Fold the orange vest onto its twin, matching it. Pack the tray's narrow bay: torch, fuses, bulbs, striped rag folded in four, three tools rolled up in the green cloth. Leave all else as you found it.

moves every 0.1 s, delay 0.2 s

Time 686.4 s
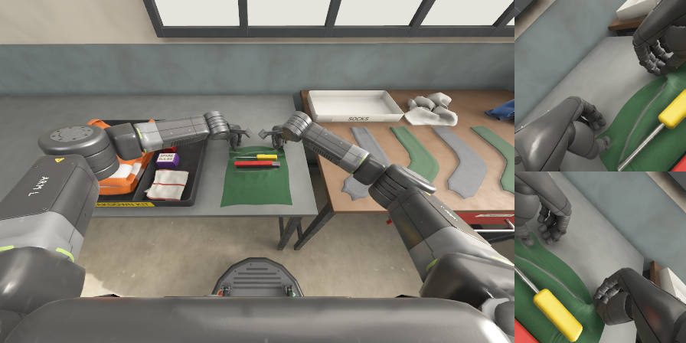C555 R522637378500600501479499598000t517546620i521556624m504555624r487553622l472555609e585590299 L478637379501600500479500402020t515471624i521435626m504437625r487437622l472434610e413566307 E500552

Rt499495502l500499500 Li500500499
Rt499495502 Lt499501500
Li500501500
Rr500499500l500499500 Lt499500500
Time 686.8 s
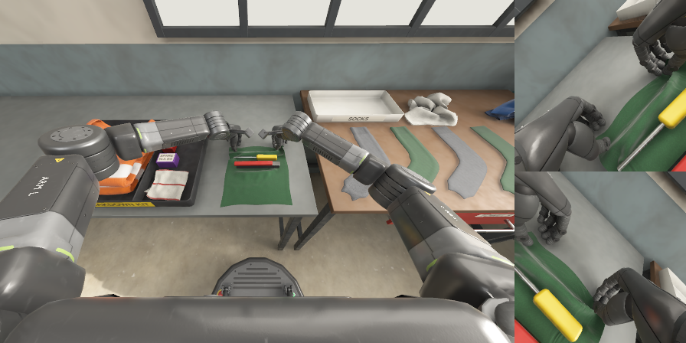C555 R522637378500600501479499598000t516542622i521555625m504555625r487552622l472554609e585590299 L478637379501600500479500402020t515471624i521435625m504437625r487437622l472434610e413566307 E500552

Lt499503500i500498500m500497500r500496500l501497500
R500500499t500494502i500503501m500503501r500503501l500503501 Lt499510501i500492500m500492501r500491500l501492500
R500499499t499485502i500512501m500511501r500510500l499513502 L500500498t499516500i500488500m500488500r501488500l500488500
R500498499501500500500t499478501i500519500m500515500r500521500l500521501 L500498498501500500500t499516500
R500497500t499479501i500517500m500515500r500517500 L499496499502500500500t499513500r500495500
R501495501502500501500t499484500m500511500r500511500 L499494500503500500500i500499500
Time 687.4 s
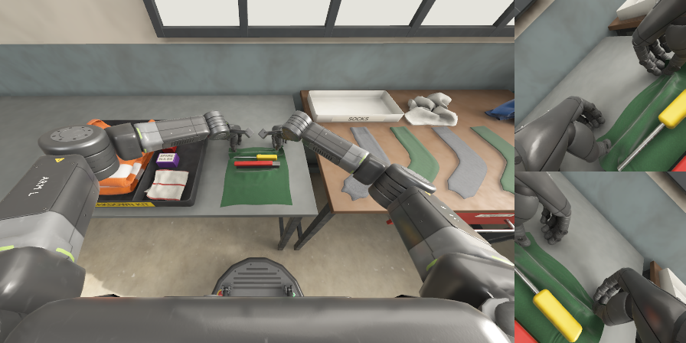C555 R522636378500600501479499598007t516537624i521560626m504560626r487555622l472558610e585589300 L478637379501600500479500402035t515478625i521428625m504429625r487428622l473426610e413566307 E500552

R500493501503500501500t500489499m500506500r500508500l501507499 L501493500503500500500t501497500
R500493502503500501500t500496500 L501493501503500500500t501494500
R500493503503500501500t500501500 L500493502503500500500t501494500
R501494504503500501500t500503501 L500494503503500499500
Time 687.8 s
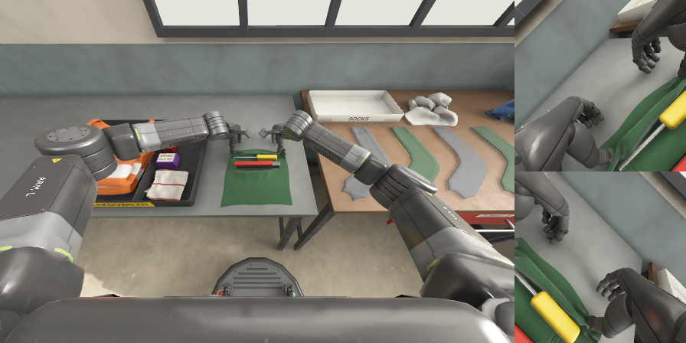C555 R522635379499600503479497598046t515515624i521576625m504576626r487574622l472576610e586589299 L478635379501600503479503402050t514489624i521424625m504424625r487423622l472421610e412566306 E500552

R500495504503500500500t500503500 L501495504503500499500t500498500
R500496504503500500500 L501496504503500500500
R499497504503500500500 L501497503503500500500
R500498503502500501500 L500498502
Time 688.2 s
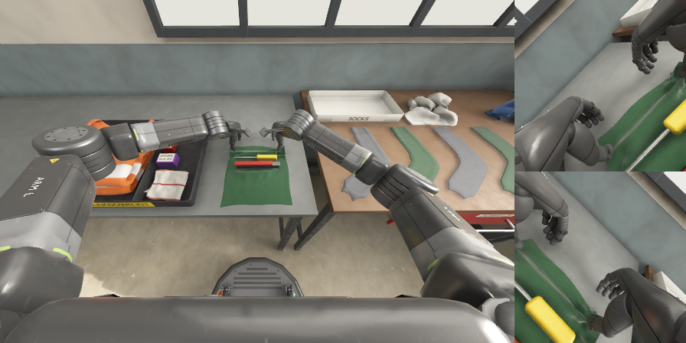C555 R522633381499600507479493597045t515516625i521576625m504576625r487577622l473579609e586589299 L478633380501600507479507402045t515483625i521424625m504424625r487423622l472421610e411566306 E500552

L500499501501500499500
R500498500 L500498501
hold
hold
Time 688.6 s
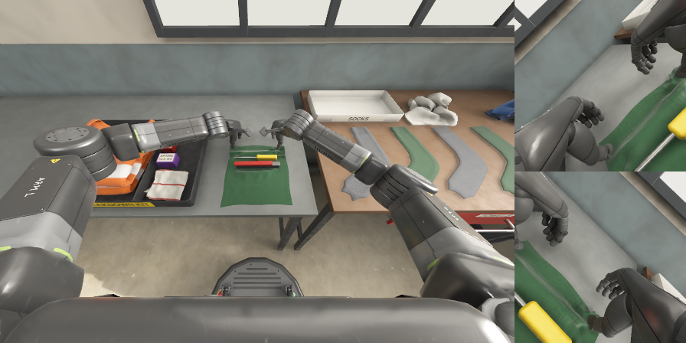C555 R522632382498600510479490597044t515517624i521576625m504576625r487577622l473579609e586589299 L478633382502600510479510403044t515483624i521424625m504424625r487423622l472421610e411566306 E500552

R500499499
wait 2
R500499498 L500499498
R500499496 L500499497
R500499495499500499500 L500500496499500501500
R500500494498500499500 L500500495498500501500
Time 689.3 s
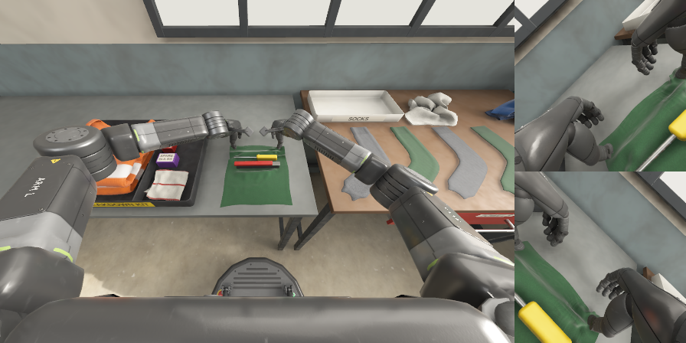C555 R522632382498600510479490597044t515517624i521576625m504576625r487577622l473579609e586589299 L478633382502599510479510403044t515483624i521424625m504424625r487423622l472421610e411566306 E500552

R499500493498500499500 L501499494
R499501492497500500500 L500500493497500500500
R500502493497500499500 L500502494496500501500
R500504495497500499500 L500503496496500501500
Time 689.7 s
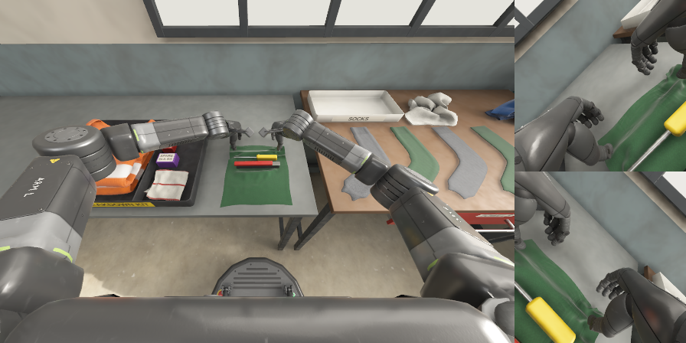C555 R521633379499600506479493597044t515517624i521576625m504576625r487577622l473579609e586590299 L478633380501600507479507402044t515483624i521424625m504424625r487423622l472421610e411566306 E500552

R500504497497500499500 L501504497497500501500
R500504498 L501504499498500500500
R500502499499500500500 L500503499
R500502499 L500502499499500500500
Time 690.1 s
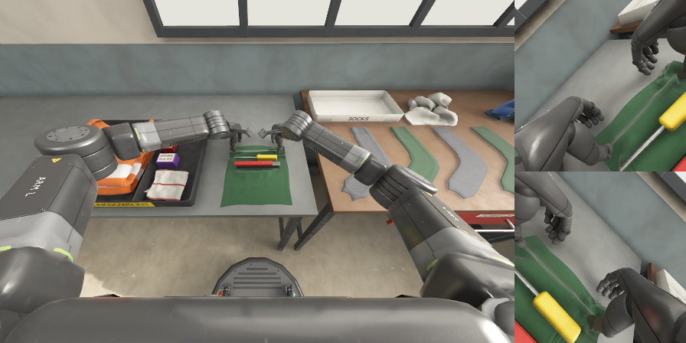C555 R521635378500600503479497598044t515517624i521576625m504576625r487577622l473579609e585590299 L478635379500600502479502402044t515483624i521424625m504424625r487423622l472421610e412566307 E500552

hold
hold
hold
L500499499
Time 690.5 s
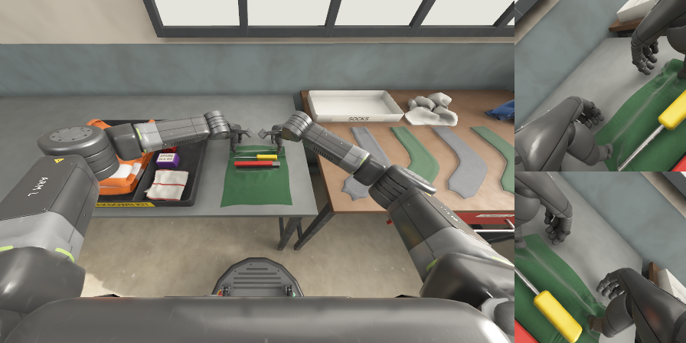C555 R521636378500600502479498598044t515517624i521576625m504576625r487577622l473579609e585590299 L478636378500600501479501402044t515483624i521424625m504424625r487423622l472421610e413567307 E500552

R500502499 L500502499
R500505499 L500505499
R500507499 L500507500
R500508499 L500507500
L499508500
R500508500 L499508499
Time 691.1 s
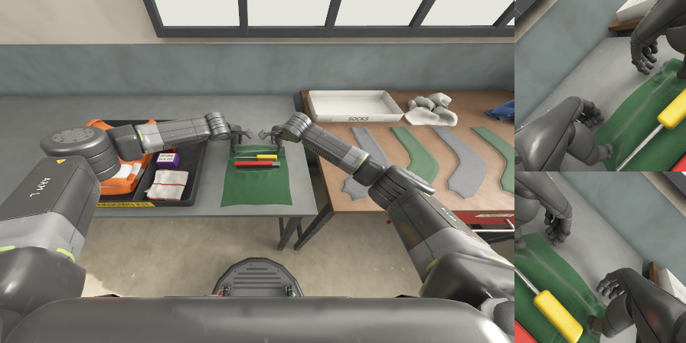C555 R521636378500600503479497598044t514517624i521576625m504576625r487577622l473579609e584590299 L479637379500600501479502402045t514483624i521424625m504424625r487423622l472421610e413568307 E500552

R501509500
Rt502500501 Lt502499500
hold
Rt503501501 L499508500
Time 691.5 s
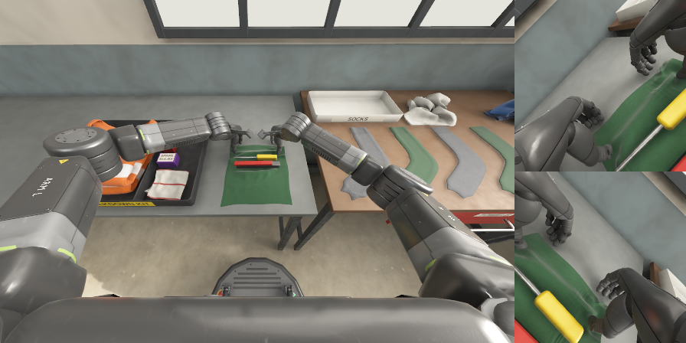C555 R521637380500600502478498598045t513517624i521576625m504576625r487577622l473579609e584590300 L479637380500600501479501402044t514483624i521424625m504424625r487423622l472421610e414568308 E500552

R501508499 L499508500
Lt503499501
Rt503501501
Rt504500501 Lt503498501
hold
Lt504498501
Rt504502500i500499500m500499500r500498500 Lt503498500i500501500r500501500
Rt502506500i500495500m500495500r500494500l500496500 Lt502494500i500505500m500504500r500505500l500503500
R501509499500501500500t501506500 Lt501494500i500505500
Rt501504500i500499500m500499500r500495500l500495500 Li500504500m500504500r500504500l500503500
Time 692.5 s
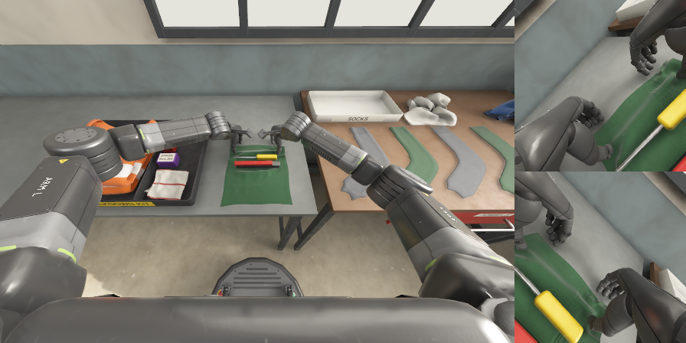C555 R521636379500600502478498598043t514517625i521576625m504576625r487576622l473579609e584590300 L479637380500600501479501402044t514483625i521424625m504424625r487424622l472421610e414568308 E500552

Rt502517497i499493499m500497499r500495500l500494500 Lm500503500l500504500
R501508501t504530492i499486497m500493498l500494500 Lt502491499i500504499m500501500r500505500l500507500
R501508501500500500500t505536488i499483495m500490497 L499508500500499500500t503478495i500511498m500504499r500505500l500507500
R501507501t500491502i501505501m500501501r500503500l500502500 Lt504465490i500516496m500508498r500504500
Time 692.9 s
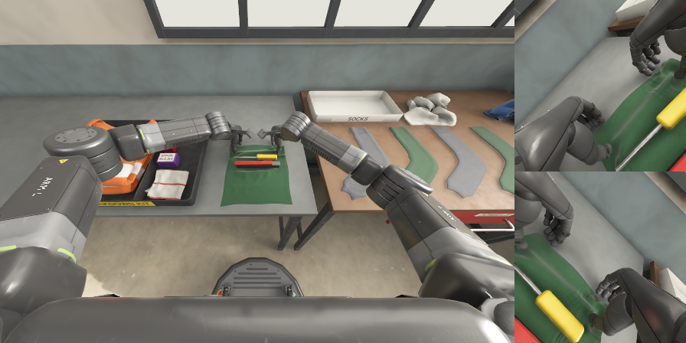C555 R521637379500600501479499598029t514526624i521568625m504571625r487569622l473571609e584590301 L479637380500600501479501402038t514482625i521430625m504429625r487429622l472426610e414568308 E500552

R501506500t498477506i501513503m500506502 Lt504473492r500503500l501503500
Rt499475506i501515504m500508503l500503500 L499506499t501493498i500504499m500504500r500505500l501505500
R502507498499501499500t499482503i501512502m500506502 L499504498500500501500t499508504i500499502r500506500l500505500
Rt499484503i500509502m500504502 Lt499510505i500497502m500500502r500505500l500504500
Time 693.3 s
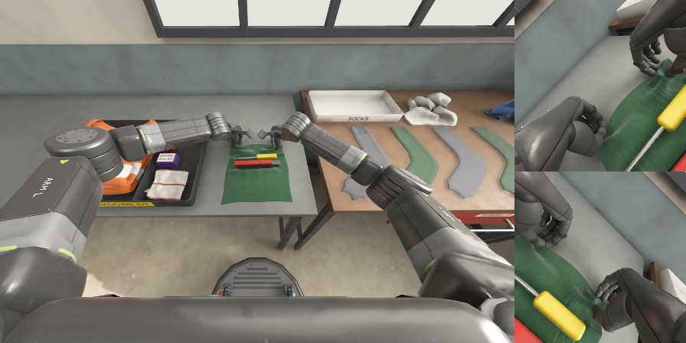C555 R521637379499600502479498598020t515532622i521566624m504569624r487570622l472572609e584591300 L479638379500600501480501402000t517454618i521444622m504436623r487435622l472433610e414568307 E500552

R502509497t500486502i500506501 Lt499509504i500497502r500504500l500503500
Rt500487502i500503501 Lt499506502m500501501r500503500l500503500
Ri499500500m500501500 Lt499508502l500503500
Ri500498500m499500500 L498506498t499509503i500496502r500502500
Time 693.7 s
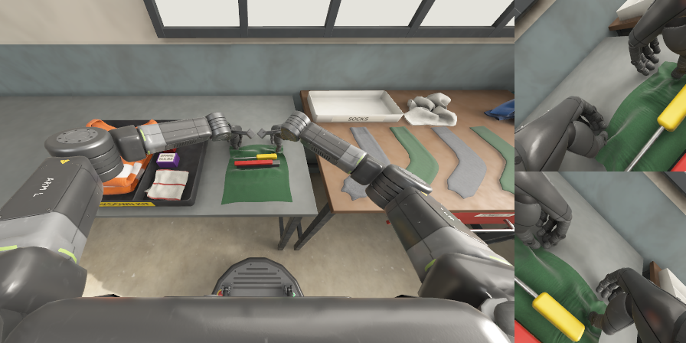C555 R521637380500600502479498598036t515523624i521576626m504572626r487571622l472573609e583590300 L479637380500600501480501402006t516461622i521443623m504437624r487441622l473438610e414568308 E500552

Ri500497499m500499500 Lm500500501
Rt500492501i500496499m500498499
Ri500497499 Lt500506502i500498501m500500501r500501500l500501500
Rt501493501i500497500
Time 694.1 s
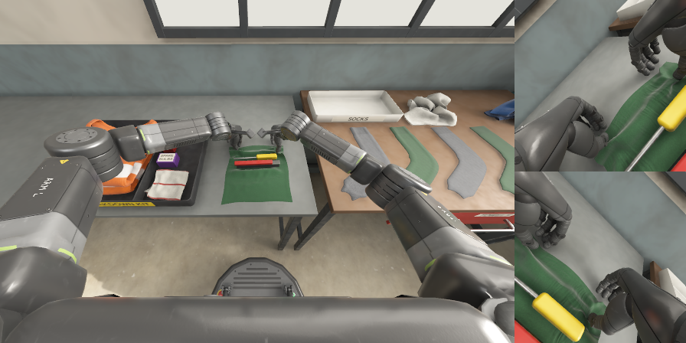C555 R521636380500600501479499598037t515521625i521574626m504572626r487571622l472573609e583590300 L479637380500600501480501402009t515464623i521442624m504438625r487443622l472441610e414568308 E500552

Ri500498500m500499500 L500500500500500500500
Rt501494501 L499501500
L499503500t500504501m500501500r500501500l500501500
Rt501495500 L498500500t500506501i500494500m500497500r500491500l500491500
L497497502t499512501i500489500m500492500r500485500l501490500
L497495502t499514501l501491500
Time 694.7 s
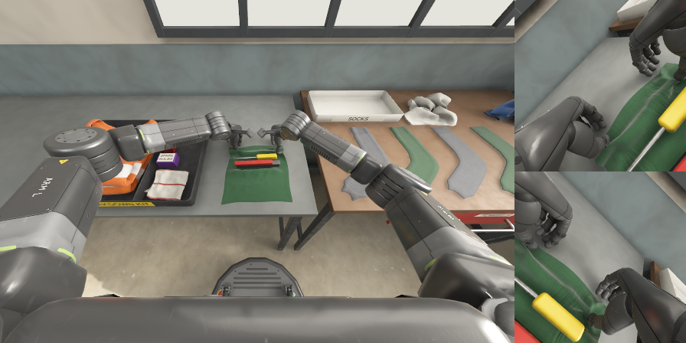C555 R521636380500600501479499598034t515521625i521570626m504570625r487571622l472573609e583590300 L479637380501600501480502402013t515467624i521441625m504438625r487444622l472442610e414568307 E500552

Rt501496501 Ll500492499
Rt501503500i500497500m500498500r500496500l500496500 L500498500t500501500
Rt501511498i500494499m500497499r500494500l500494500
Rt502518496i500490497m500495498r500494500 Lt501497500l500499500
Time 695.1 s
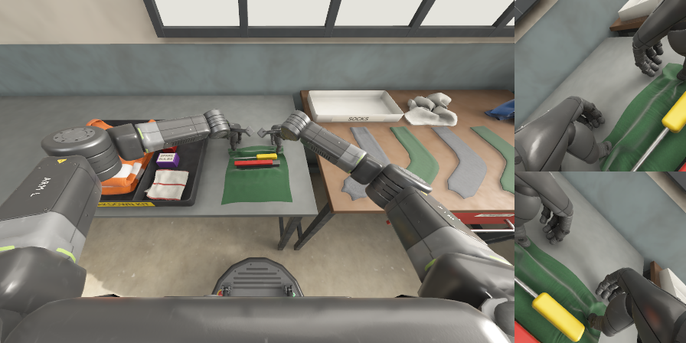C555 R521637379500600501479499598034t515521624i521570625m504570625r487571622l472572609e583590300 L478636380500600501480501402035t514480625i521430625m504430625r487430622l473429609e413567307 E500552

Rt502514497i500493498m500496499l500496500
Rt500502500i500498500m500499500r500497500l500497500
Rt499489503i500504502m500502502r500497500l500497500
Ri500504502m500502502
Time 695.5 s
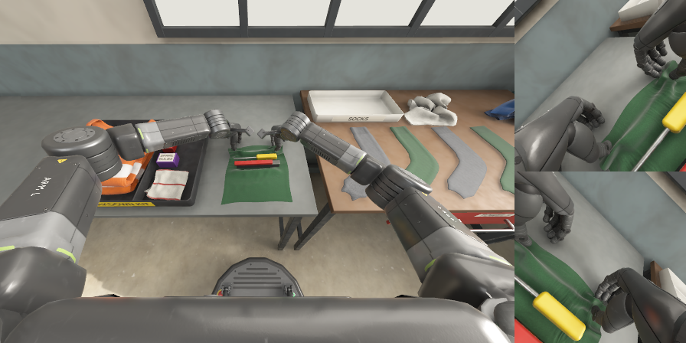C555 R521637380500600502479498598013t516536621i521562623m504565624r487564622l472566610e584591300 L478636381500600501480501402032t515477625i521430625m504430625r487429622l473427609e413567307 E500552

R500499499500500500500m500501501
Rt499493502i500502501r500499500l500499500
hold
R501501499t500498501r500499500l500499500
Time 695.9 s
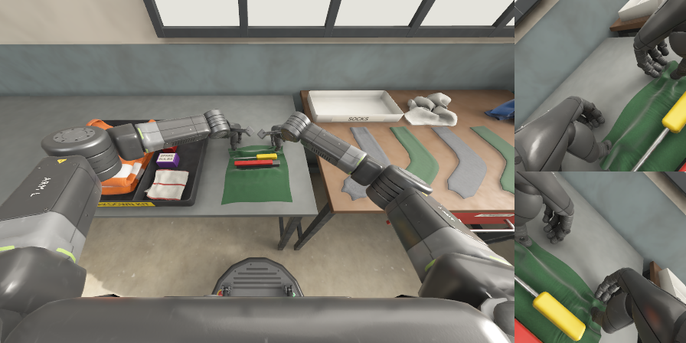C555 R521637379500600502479498598022t515528623i521565625m504566625r487561622l472563610e584590300 L478636380500600501480501402032t515477625i521430625m504430625r487429622l473427609e413567307 E500552

Rm500499500
R501501498500502500500
R502502498500505500500t500499500i500499500r500499500l500499500
R502502499500507500500
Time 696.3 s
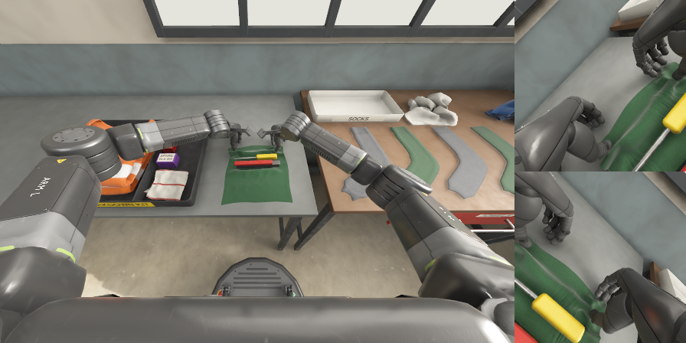C555 R521636379499600502480498598023t515527624i521565625m504565625r487560622l472562609e584590299 L478636380500600501480501402032t515477625i521430625m504430625r487429622l473427609e413567307 E500552

R503502499499508500500
R503502498499508500500
R503502498500509499500
R502502498500509499500
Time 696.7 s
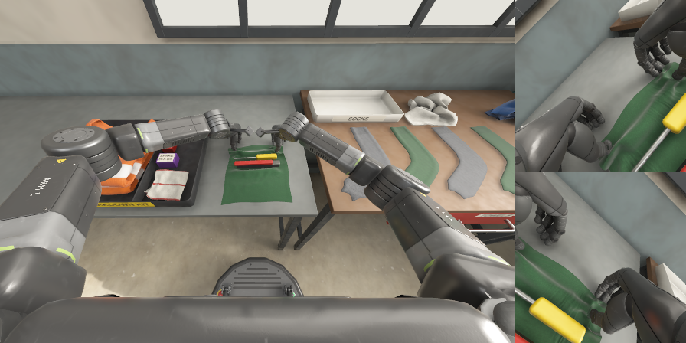C555 R521637379499600501487499599022t515528624i521564625m504565625r487560622l472562609e583591300 L478636380500600501480501402032t515477625i521430625m504430625r487429622l473427609e413567307 E500552

R503502498500509500500
R503502498499506500500
Rt500499501
hold
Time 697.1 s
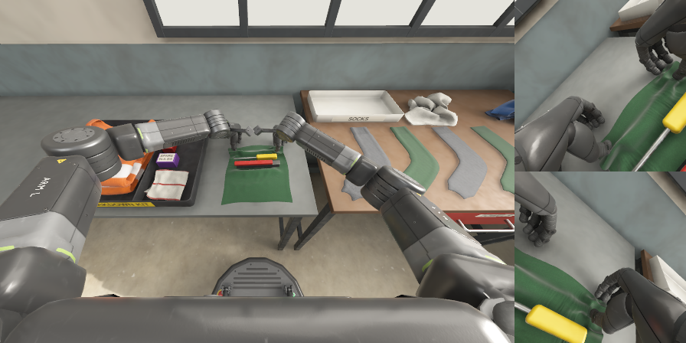C555 R522637379500600501500499600022t515528624i521564625m504565625r487560622l472561609e581592300 L478636380500600501480501402032t515477625i521430625m504430625r487429622l473427609e413567307 E500552

R501502499500501500500
Ri500499500m500499500r500499500l500499500
Rt500499500
R501502498t500504500i500497500m500498500
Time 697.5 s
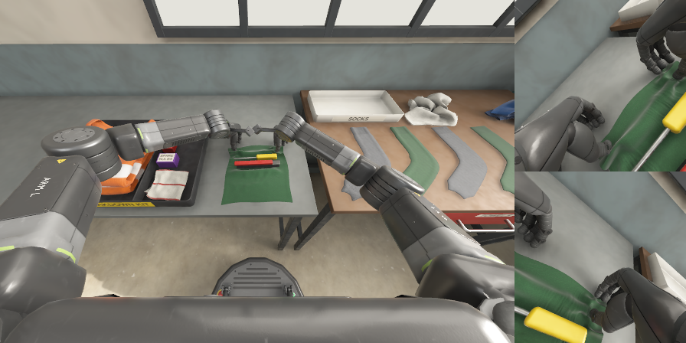C555 R522636379500600501502499600021t515528624i521564625m504565625r487560622l472561609e580592300 L478636380500600501480501402032t515477625i521430625m504430625r487429622l473427609e413567307 E500552

R501502497t501518495i499490498m500494499r500499500
R501502496t504533486i499482493m500490496l500499500
R501502496t506539478i499478490m501487495r500498500l500497500
R501501495t505531482i499481491m501490496r500497500
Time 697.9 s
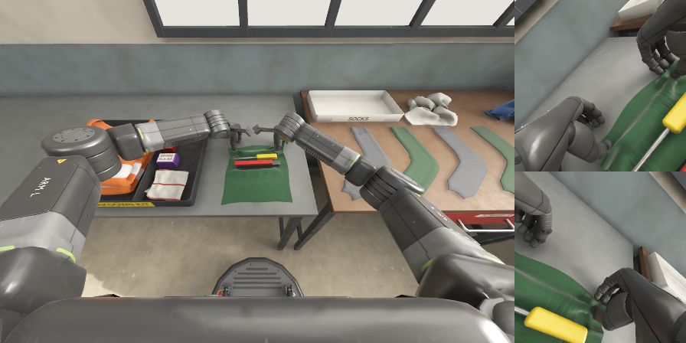C555 R522637379500600500502500600000t516542621i520556624m504558623r487558622l472560609e581592300 L478636380500600501480501402032t515477625i521430625m504430625r487429622l473427609e413567307 E500552

R500501495i499480491l501497500
R500502495i497479490m500491497r500497500l501497500
Rt504528483i496477490r500497500l500497500
Rt505528482m500490496r500497500
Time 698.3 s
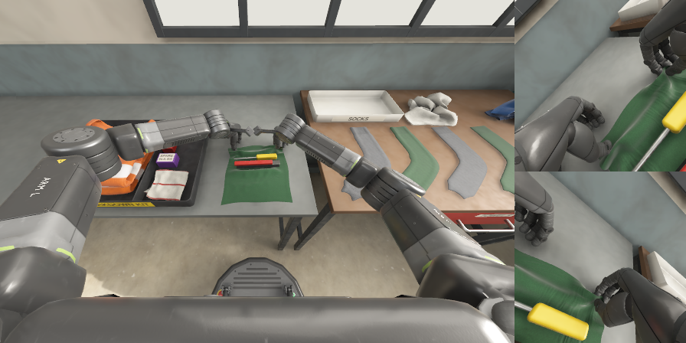C555 R522637377500600501502499600000t516547619i522557624m505556623r487555622l473556610e581593299 L478636380500600501480501402032t515477625i521430625m504430625r487429622l473427609e413567307 E500552

Rt505529482i498475489m500489496r500497500l500498500
Rt506530481l500498500
Ri499474488m501489495r500498500l500498500
Rt506531480m502488495l500498500
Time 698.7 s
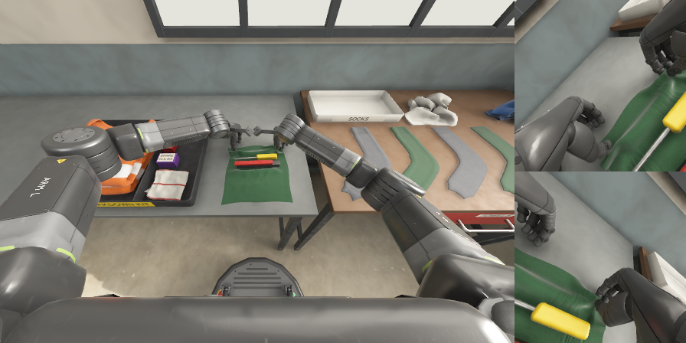C555 R522637377499600501502499600000t515546620i520557625m503554624r487552622l472554610e582593299 L478636380500600501480501402032t515477625i521430625m504430625r487429622l473427609e413567307 E500552

hold
Rt506532480i498474487r500499500
Rl500499500
Ri498474487
Rt506533479m501488494r500499500
R500499499500500500500i497473487
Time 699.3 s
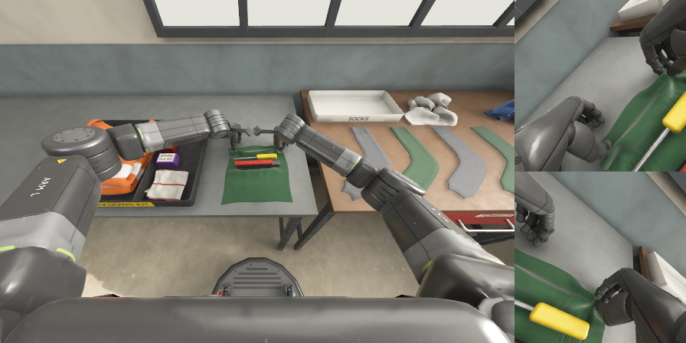C555 R522637377500600501502499600000t516546620i522556625m504554625r487549622l472551610e582593299 L478636380500600501480501402032t515477625i521430625m504430625r487429622l473427609e413567307 E500552

R501500498500500499500
R501498498500499499500m501487494
R501496498499498499500t506534478r500499500l500499500
R501492498500497500500i497472486
R500487499500496500500m500487493
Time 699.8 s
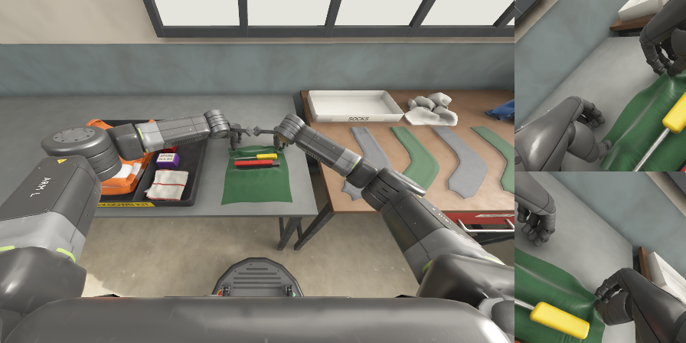C555 R522636377500600501501499600000t515546621i522556626m504554625r487549622l472551610e582592299 L478636380500600501480501402032t515477625i521430625m504430625r487429622l473427609e413567307 E500552

R499486498501495500500
R499486498501494500500l501499500
R499487496501492500500t506535478m503488494r500499500
R500487496500491500500i497471486
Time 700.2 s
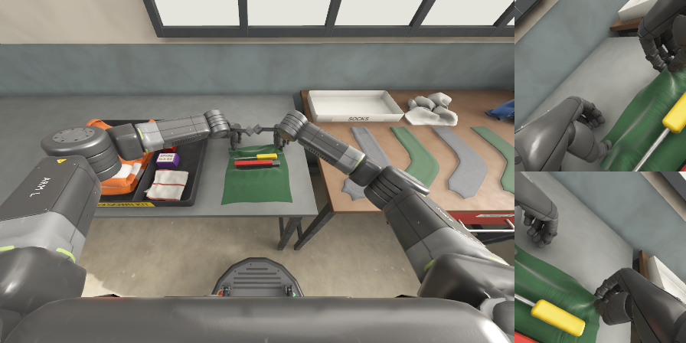C555 R522633377500600501496499600000t516546621i522556626m502552625r487548622l472550610e583591299 L478636380500600501480501402032t515477625i521430625m504430625r487429622l473427609e413567307 E500552

R500488495500490500500
R499489495501491500500t505535477m500487493
R500491496501492500500
R500493497501494501500
